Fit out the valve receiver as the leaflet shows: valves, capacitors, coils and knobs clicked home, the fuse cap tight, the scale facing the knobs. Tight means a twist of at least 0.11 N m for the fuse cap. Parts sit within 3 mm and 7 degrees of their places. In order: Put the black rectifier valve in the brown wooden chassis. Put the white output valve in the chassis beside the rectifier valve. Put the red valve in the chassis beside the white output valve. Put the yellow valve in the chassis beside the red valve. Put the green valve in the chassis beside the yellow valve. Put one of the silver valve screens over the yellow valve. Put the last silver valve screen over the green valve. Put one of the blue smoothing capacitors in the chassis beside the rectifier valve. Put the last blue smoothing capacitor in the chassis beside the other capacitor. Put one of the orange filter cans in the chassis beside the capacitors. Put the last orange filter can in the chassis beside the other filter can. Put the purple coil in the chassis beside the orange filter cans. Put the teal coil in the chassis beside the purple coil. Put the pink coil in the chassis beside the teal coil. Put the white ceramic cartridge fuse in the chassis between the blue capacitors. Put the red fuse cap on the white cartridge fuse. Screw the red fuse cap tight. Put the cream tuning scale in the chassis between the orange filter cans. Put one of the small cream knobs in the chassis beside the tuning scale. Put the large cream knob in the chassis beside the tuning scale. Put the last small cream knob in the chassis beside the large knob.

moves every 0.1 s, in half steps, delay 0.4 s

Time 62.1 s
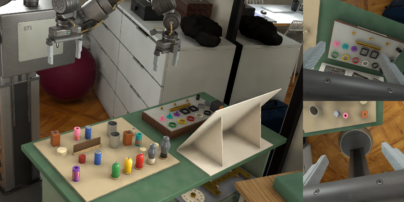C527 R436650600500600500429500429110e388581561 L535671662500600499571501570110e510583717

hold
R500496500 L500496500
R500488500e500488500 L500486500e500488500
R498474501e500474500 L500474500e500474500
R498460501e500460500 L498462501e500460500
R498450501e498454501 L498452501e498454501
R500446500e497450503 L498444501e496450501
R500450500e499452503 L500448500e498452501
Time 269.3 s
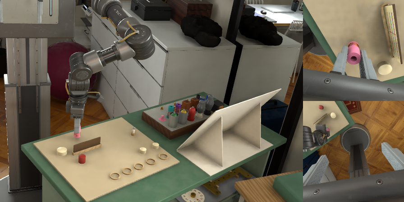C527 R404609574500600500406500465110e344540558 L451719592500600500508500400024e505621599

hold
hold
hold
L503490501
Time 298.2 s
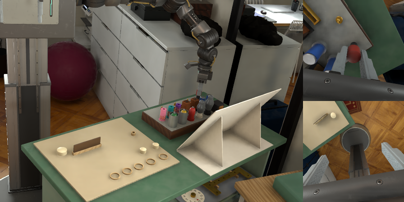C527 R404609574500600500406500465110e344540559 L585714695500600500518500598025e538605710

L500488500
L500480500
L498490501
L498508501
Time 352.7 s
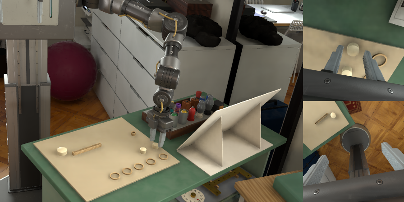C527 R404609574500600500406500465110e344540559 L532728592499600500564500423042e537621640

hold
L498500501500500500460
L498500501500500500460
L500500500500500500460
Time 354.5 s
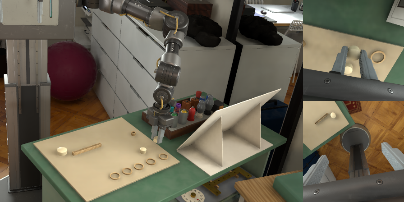C527 R404609574500600500406500465110e344540559 L532721592500600500564500423025e539616642

hold
hold
L501488502
L502474506e506480504
L507454519
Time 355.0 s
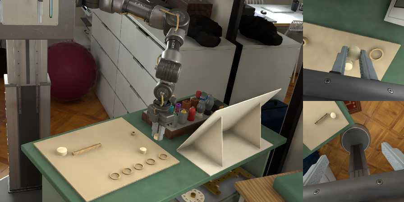C527 R404609574500600500406500465110e344540559 L532719592500600500564500423025e539615642

L513442538
L524440562
L532446584
L537456599
L540468600
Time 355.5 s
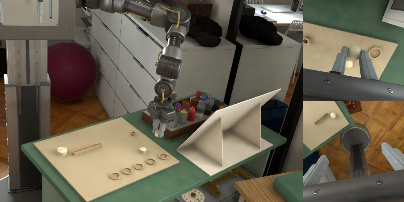C527 R404609574500600500406500465110e344540560 L533713594500600500564500423025e541610648

L541476602
L541482602
L541486604
L541490604
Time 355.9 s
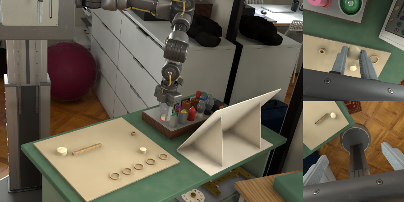C527 R404609574500600500406500465110e344540560 L540702611500600499564500423025e545605669

L541492604
L542494606
L542498606
L541500604
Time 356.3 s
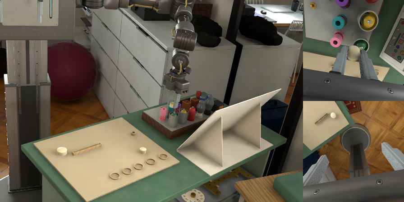C527 R404609574500600500406500465110e344541560 L549699632500600500564500423025e544605690

L541502604
L541506604e468508566
L541516604e473510556
L539528597e479508542
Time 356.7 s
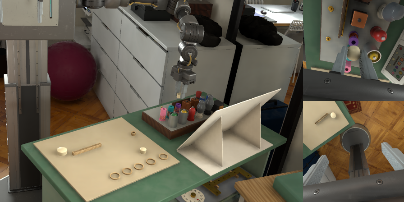C527 R404609574500600500406500465110e344540560 L558698654500600500564500423025e539605709

L534542583e487502524
L525552563e498504507
L516560539e506508492
L508558516e512500479
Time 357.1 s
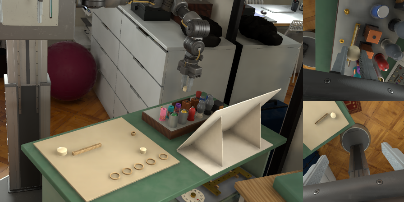C527 R404609574500600500406500465110e344540559 L566700675500600500564500423025e533607721

L501544504
L499526503
L498512501
hold
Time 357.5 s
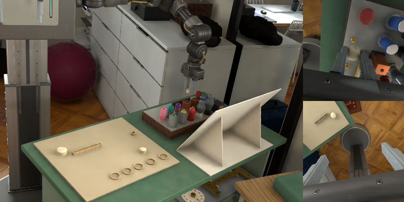C527 R404609574500600500406500465110e344540559 L571712686500600500564500423025e534607719

hold
hold
hold
hold
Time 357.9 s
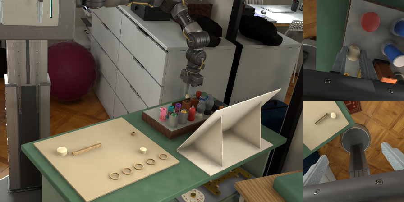C527 R404609574500600500406500465110e344540559 L571717687500600500564500423025e535607717

L499500498
L499500498
L499500498
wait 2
L500502500
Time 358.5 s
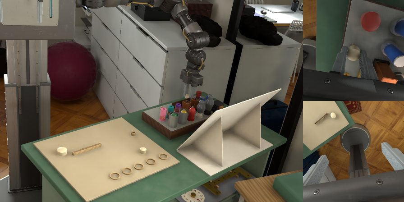C527 R404609574500600500406500465110e344540559 L571717686500600500564500423025e535607717

L500504500
L500508500e507492489
L500510500e511490483
L500514500
L500514500
L500514500
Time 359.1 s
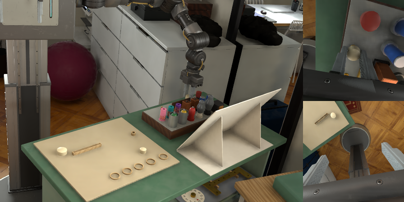C527 R404609574500600500406500465110e344540559 L571718686500600500564500423025e536607716

L500512500
L500508500
hold
L502502499
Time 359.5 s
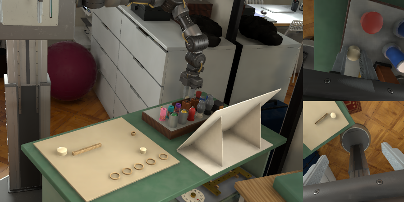C527 R404609574500600500406500465110e344540559 L571721686500600500564500423025e537606713

L502498499
hold
hold
hold
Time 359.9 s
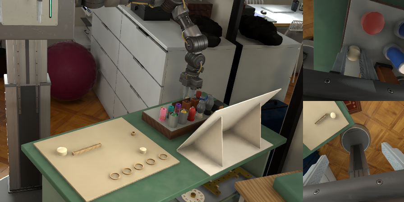C527 R404609574500600500406500465110e344540559 L571721686500600500564500423025e537606713

L502498499500500500515
L502498499500500500512
hold
hold
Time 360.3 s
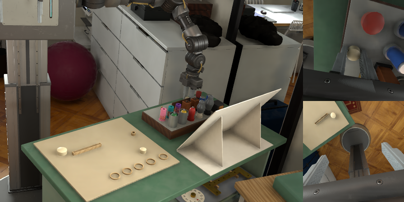C527 R404609574500600500406500465110e344540559 L571721686500600500564500423025e537606713

L497492499
L497480499
L495460498
L492440494
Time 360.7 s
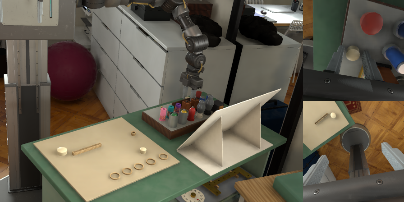C527 R404609574500600500406500465110e344540559 L571721686500600500564500423037e537606713

L479432482
L463440467
L445458447500500500517
L428478430501498502500
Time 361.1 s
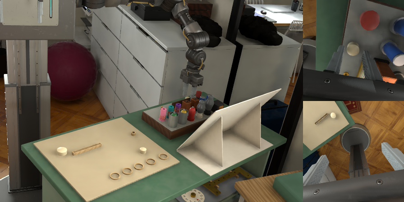C527 R404609574500600500406500465110e344540559 L571713686500600500564500423037e535604718

L417492421
L413500416
L414500418500498500500
L412500419
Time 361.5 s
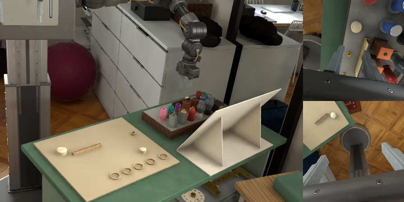C527 R404609574500600500406500465110e344540559 L560704676500600500565500424038e533603721

L412500419
L413500416
L415500418500498500500
L414500418
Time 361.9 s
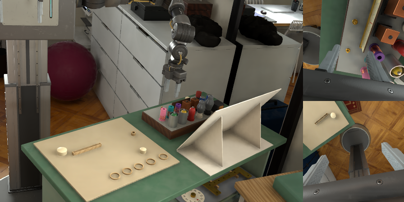C527 R404609574500600500406500465110e344540559 L543704660500600500566500425054e537604713

L412500421501498502500e522512384
L414500418
L415500416500498500500
L414502418
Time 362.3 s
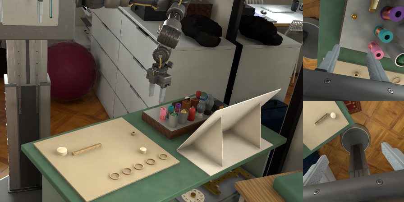C527 R404609574500600500406500465110e344540559 L525704643501600500566500425054e543607694

L412502419500498500500
L414502420e476514360
L412504419498498501500e464502356
L413504416e450490354
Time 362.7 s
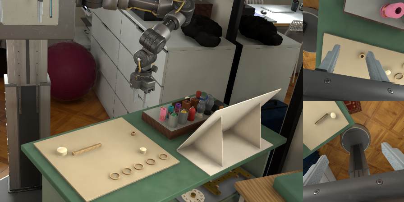C527 R404609574500600500406500465110e344540559 L507704627500600500567500426054e545610667

L414504418500498500500e441496364
L414506418e435504377
L412508419501498502500
L414510418
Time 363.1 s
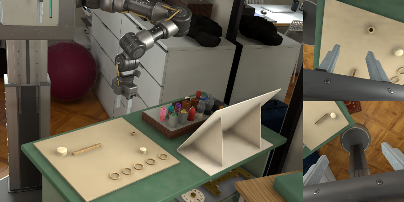C527 R404609574500600500406500465110e344540559 L489705610500600500568500427054e537611638

L414512420500498500500e416494400
L414514420e409488405
L416514419497498499500
L414520420498498501500
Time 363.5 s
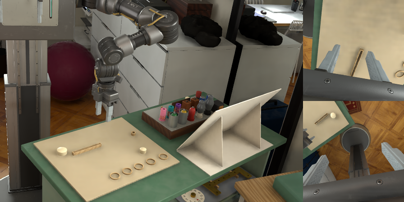C527 R404609574500600500406500465110e344540560 L471706594500600500569501428054e523613614

L418526425
L427534433
L446540449
L467546467
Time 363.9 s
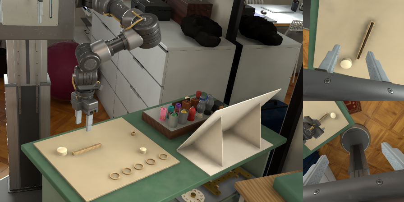C527 R404609574500600500406500465110e344540559 L454710578500600500570500429054e504613597

L486544484
L496536495
L500522500
hold
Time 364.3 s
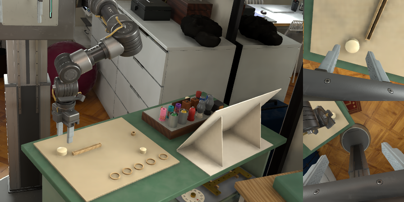C527 R404609574500600500406500465110e344540559 L442718567500600500570501429054e490620590

hold
hold
hold
L500500500
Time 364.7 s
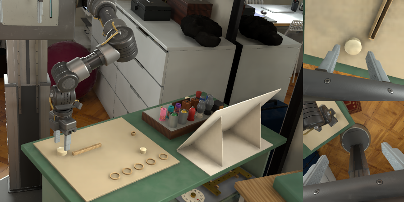C527 R404609574500600500406500465110e344540559 L441723566500600500570500429054e489624590

L500504500
L500512500
L498522501
L498532501
L498534501
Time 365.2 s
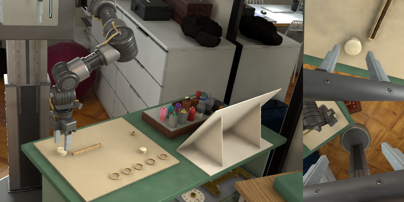C527 R404609574500600500406500465110e344540559 L441723566500600500570500429054e489624590

L500524500
L500512500
hold
hold
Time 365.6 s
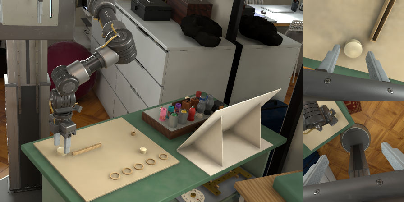C527 R404609574500600500406500465110e344540559 L441728566500600500570500429054e487628591

L500500500500498500460
L500500500500498500460
L500500500500500500460
L500500500500500500460
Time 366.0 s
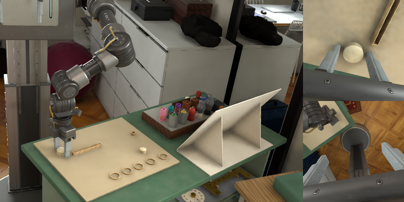C527 R404609574500600500406500465110e344540559 L441730566500600500570500429054e487629591

L500500500500500500490
L500500500500500500490
L501498502500500500490
L501494502
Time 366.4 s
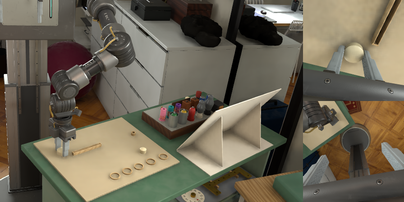C527 R404609574500600500406500465110e344540559 L441731566500600500571500429036e487629591

L500486500
L500474500
L500464500
L500460500
L500460500
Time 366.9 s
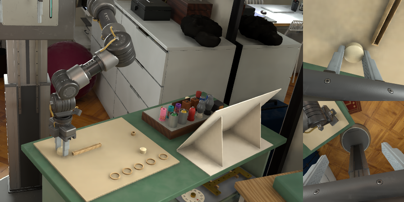C527 R404609574500600500406500465110e344540559 L441729566499600500571500429036e488629591

L500470500
L500480500
hold
hold
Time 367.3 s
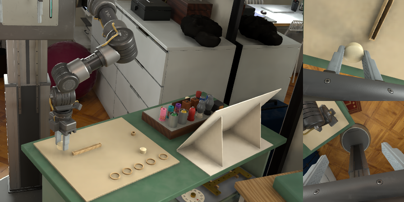C527 R404609574500600500406500465110e344540559 L441722566499600500571500429036e489624591

L498500501
hold
hold
hold
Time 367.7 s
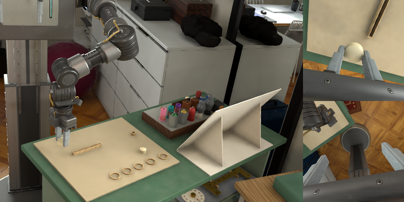C527 R404609574500600500406500465110e344540559 L441719566500600500571500429036e490622590

hold
L499500503
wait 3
L503490503
L510478509
L528466524500496500500
L547462543500490500500
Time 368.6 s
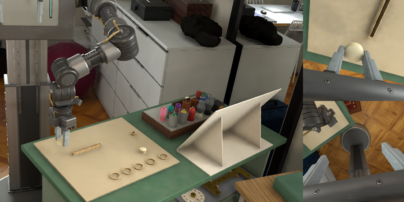C527 R404609574500600500406500465110e344540559 L441719566500600500571500429036e490622590

L564466562500482500500e574476540
L575474573500474500500e582480552
L583478577502472499500e585482561
L583482579502472499500e584484568
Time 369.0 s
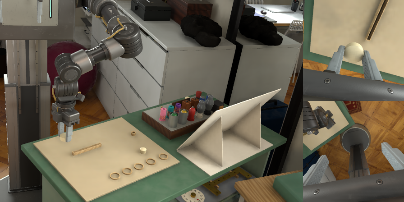C527 R404609574500600500406500465110e344540559 L446713571500600500573500432036e497619593

L581488579502472499500
L581490579500472500500
L581490579500470500500
L581492579500470500500
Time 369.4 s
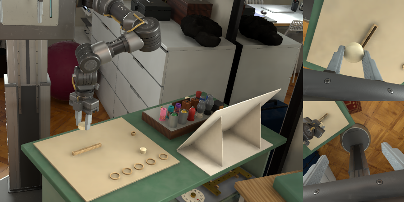C527 R404609574500600500406500465110e344540559 L462709586500600500584500446036e514615605

L581494579503472501500
L583496579502472499500e562488616
L581496579500472500500e552484622
L581496579500472500500
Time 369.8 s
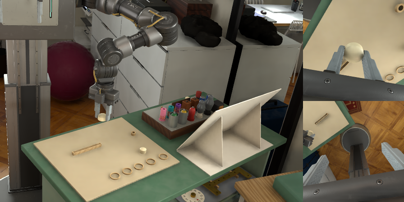C527 R404609574500600500406500465110e344540559 L479707602500600499594500465036e530613624

L584496581500470500500
L581498579502470499500
L582498581502470499500
L581498579500472500500
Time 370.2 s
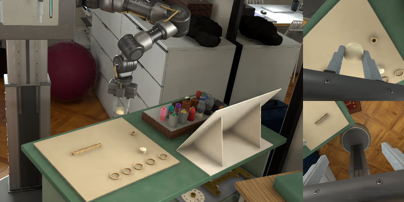C527 R404609574500600500406500465110e344540559 L496706618499600500599500485036e542611650

L583500579500472500500
L581500579499472498500
L581500579501470497500
L583500579502470499500
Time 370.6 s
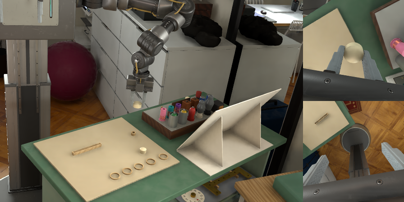C527 R404609574500600500406500465110e344540559 L513705634499600500600501505036e545609678

L581500577500472500500
L583500579500472500500
L581500579499472498500e469496573
L578502576499472498500e472500559
